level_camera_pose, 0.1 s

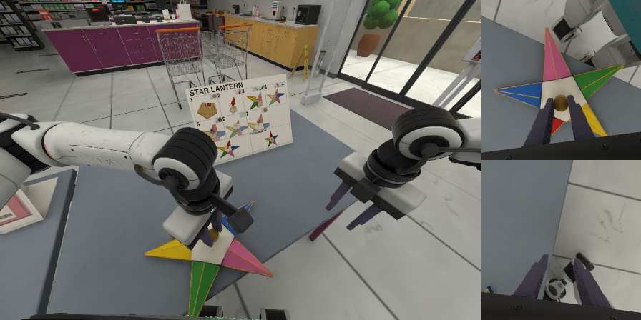R 263 397 188, 0 100 0, 54 0 -84, 50. L -67 401 141, 0 100 0, -49 0 -87, 27. Base. Camera 494, 0 72 70, 100 0 0
R566599297500600500554500416050 L483600285500600500451500413027 B500500500

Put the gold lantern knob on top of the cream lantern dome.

L482601286500600500451500413015
